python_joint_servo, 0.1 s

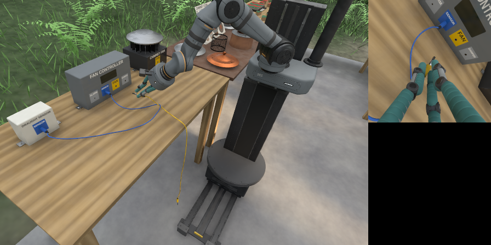R joints -4 52 51 103 75 -31 61, 488 -473 902, 6 -68 -73, 7 -72 69, 15. Torso joints 780. Base. Camera 1128 94 1477, -67 -33 -66, -51 86 8
arm.servo_j([-0.078, 0.916, 0.892, 1.792, 1.315, -0.538, 1.062])
arm.gripper.move(0.015)
torso.move(0.780)
base.move(0.000, 0.000, 0.000)

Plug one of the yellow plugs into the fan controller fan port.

arm.servo_j([0.008, 0.858, 0.980, 1.664, 1.380, -0.581, 1.032])
arm.gripper.move(0.000)
